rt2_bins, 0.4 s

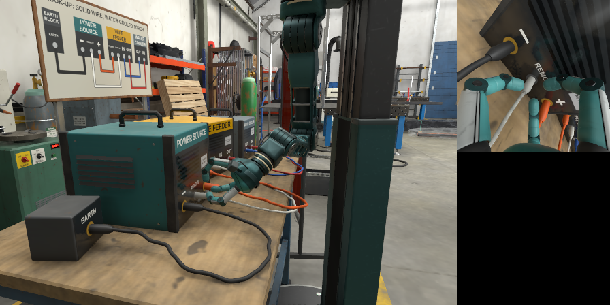R 360 178 73, 90 -18 -40, 3 -89 46, 36, tips 0 -26 136, 23 13 136, -23 13 137. Base. Camera 272 939 344, 3 -98 -22, -100 -3 -1

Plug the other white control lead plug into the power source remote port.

0 108 180 149 118 126 136 193 128 128 128 128 128 128 128 128 128 128 128 128
